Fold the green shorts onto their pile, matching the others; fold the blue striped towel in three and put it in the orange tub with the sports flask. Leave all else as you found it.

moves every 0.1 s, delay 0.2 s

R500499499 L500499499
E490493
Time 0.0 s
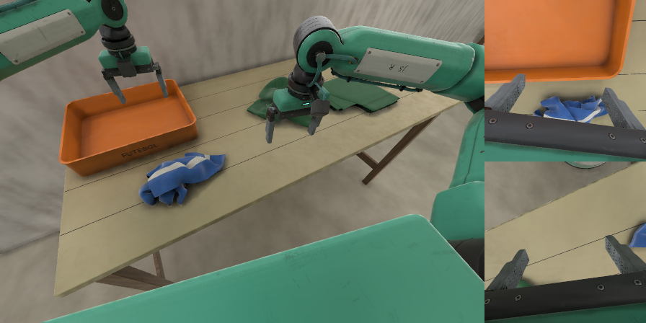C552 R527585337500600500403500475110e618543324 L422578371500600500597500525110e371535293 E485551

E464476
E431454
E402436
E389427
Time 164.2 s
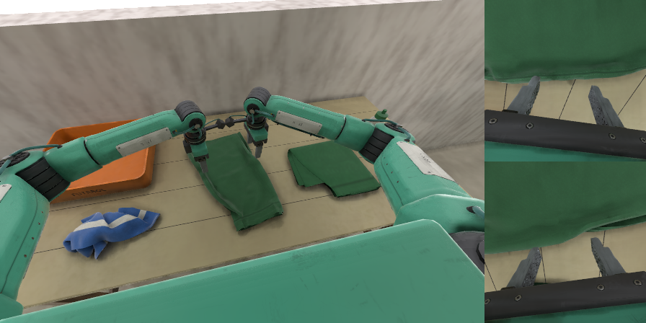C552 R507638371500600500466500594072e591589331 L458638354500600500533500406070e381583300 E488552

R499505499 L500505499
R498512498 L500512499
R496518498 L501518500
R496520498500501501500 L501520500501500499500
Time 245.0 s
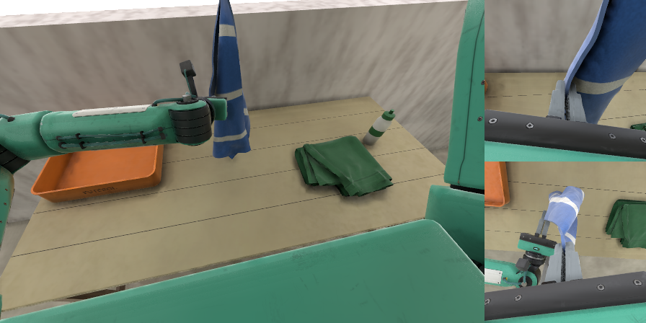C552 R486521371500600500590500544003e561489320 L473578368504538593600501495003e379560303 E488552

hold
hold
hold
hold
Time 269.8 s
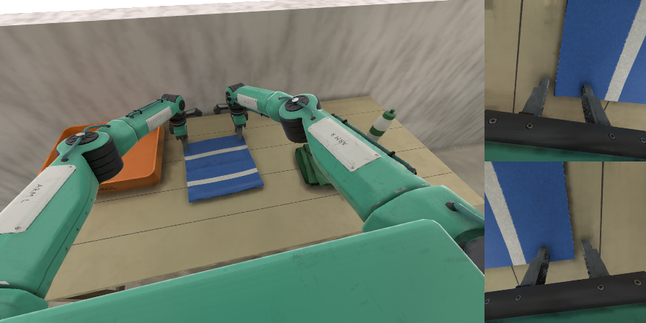C552 R491660414502600493474507596046e533575340 L429660398502600493526493404046e410580312 E488552

hold
hold
R501498496 L500498497
hold
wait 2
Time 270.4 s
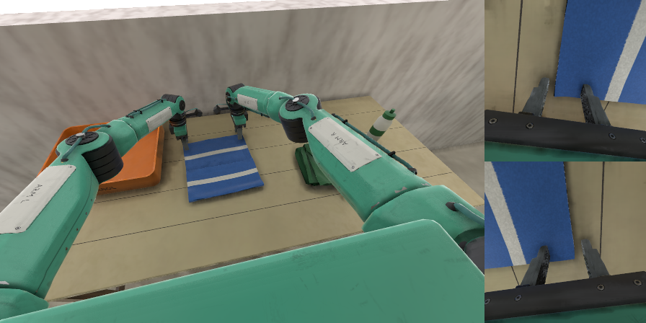C552 R491660414502600494473507596046e533575340 L429660398502600494526493404046e409580312 E488552

hold
R501500496 L501500497
R501501496 L501502497
R502502497 L500503498
R501501497 L500502498
R501501497 L500502497
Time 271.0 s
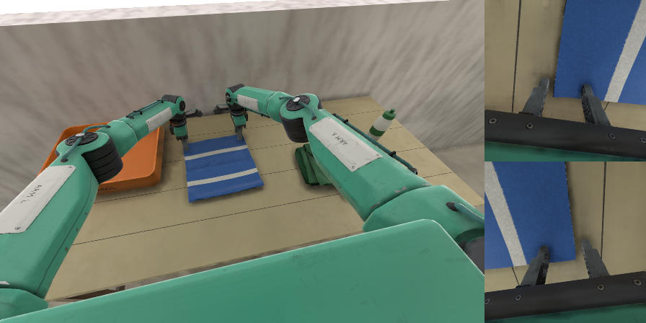C552 R491660414502600494473507596046e534575340 L429661398502600494526493404046e409580312 E488552

R501501497 L500502497
R501502497
R501502497
R501502497
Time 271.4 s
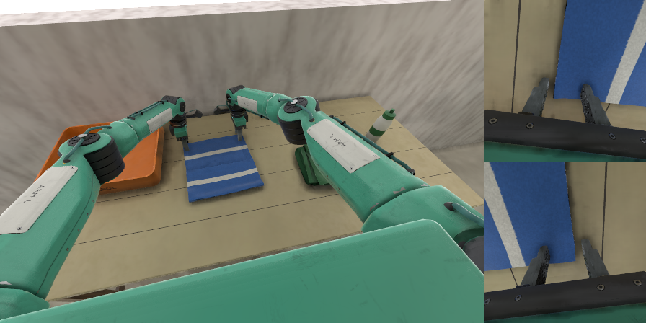C552 R491662414502600494474507596046e533576340 L429661398502600494526494404046e410581312 E488552

hold
hold
R501502497500500500495 L500502497499500500495
R501502496 L501503496
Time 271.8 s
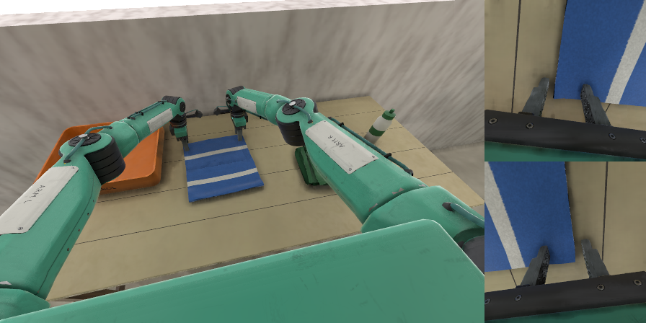C552 R491662414502600494474507596046e532577339 L429661398502600494526494404046e410581313 E488552

R502501495500500500495 L501503496500500500492
L501502495
R502502496500500500495 L501502495499500500493
R501501495 L501502495
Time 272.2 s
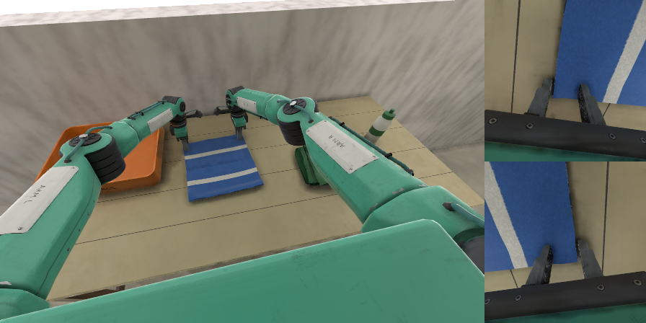C552 R491662414502600494474507596036e533576340 L429661398502600494526494404037e409581312 E488552

R501501495500500500496 L501502496500500500496
hold
R501502496500500500495 L501502496500500500496
R502502495 L501502495
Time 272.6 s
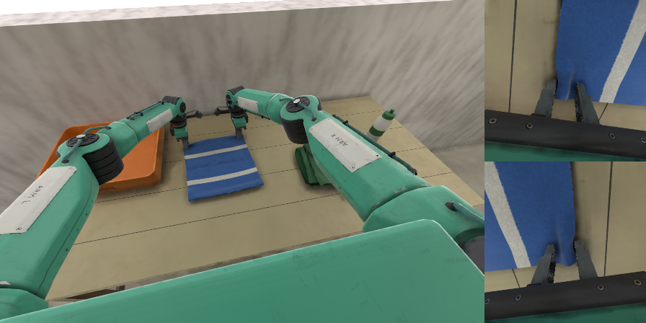C552 R491662413502600493474507596027e534576340 L429661397502600494526493404026e409581312 E488552

R502502496501500500496 L501502496500500500495
R502502496 L501502496
R502502496500500500495 L501502496500500500496
R502502495
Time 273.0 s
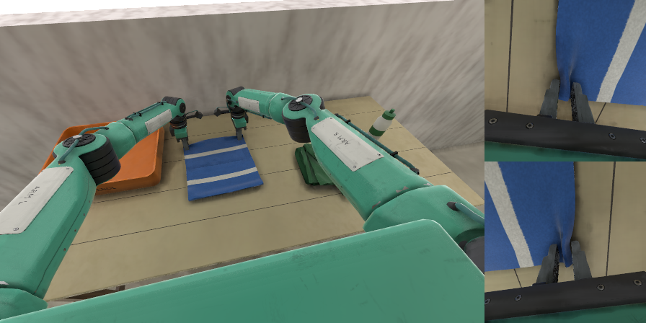C552 R491662413502600494474507596018e536575341 L430661396502600493527493404017e407581312 E488552

R501502496500500500496 L501503497500500500496
R502502496 L501503496
R502502496500500500497 L501502496500500500497
R502502496 L501502496
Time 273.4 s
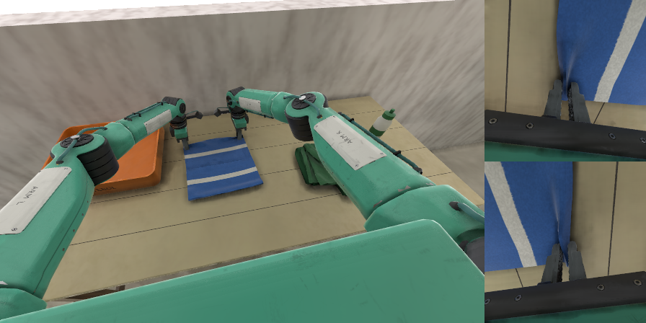C552 R491662412502600494474507596009e537574341 L430661396502600493526493404010e407581312 E488552

R502502496 L501503496
R502502495 L501502495
hold
R501502496500500500490
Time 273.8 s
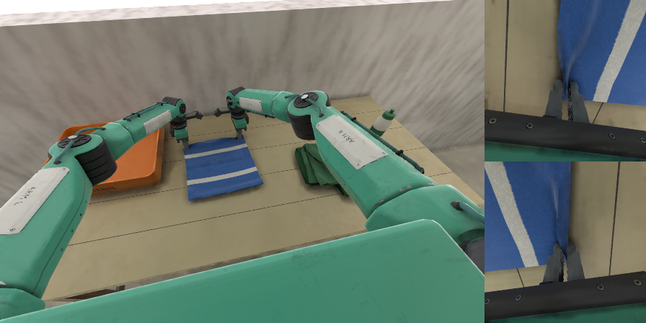C552 R492662411502600494474507596006e539573342 L430661395502600494527493404008e405581311 E488552

R501502497
hold
L500503497
hold
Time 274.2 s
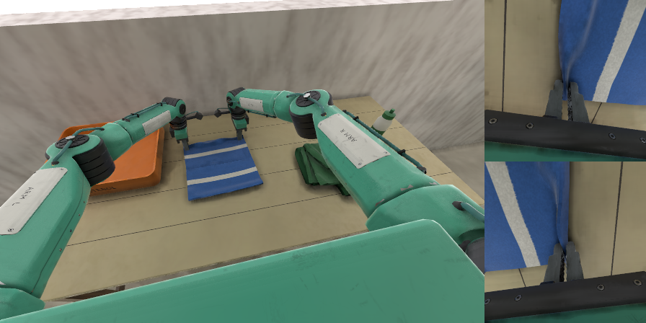C552 R492662411502600494474507596005e540573342 L430661395502600494526493404008e404581311 E488552

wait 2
R501495497 L501496497
R501487496 L501489496
R502479495500501501500 L501481494500501499500
R503474494 L501475492
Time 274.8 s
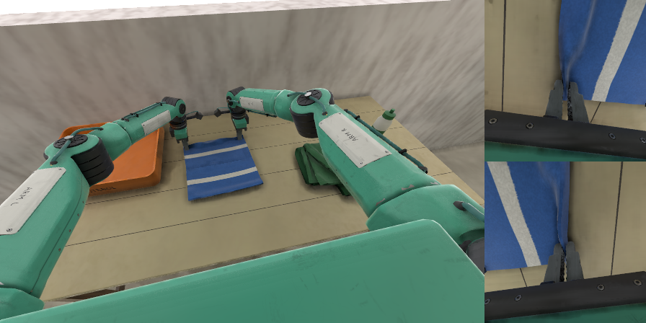C552 R492661410502600494474507596004e540572342 L430660394502600493527493404008e404580311 E488552

R503472491501500501500 L502473490502501500500
R503474488502500501500 L503474488503500501500
R505476485503500501500 L504476485503500501500
R505477482503500501500 L505477482503500501500e479486492
